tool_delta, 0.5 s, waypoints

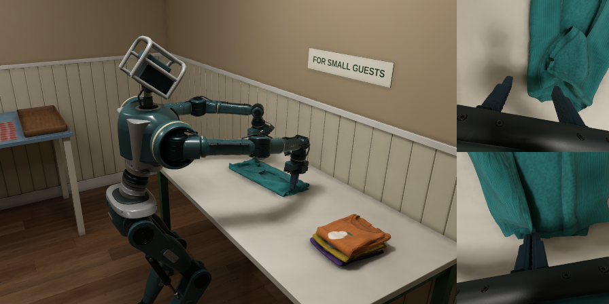R 293 835 1618, -11 99 -7, 77 13 62, 2. L 162 774 1929, 8 100 6, -84 10 -53, 66. Base. Camera 874, 0 38 92, 100 0 0

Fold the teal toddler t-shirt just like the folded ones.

R500505508502499500498 B500500500
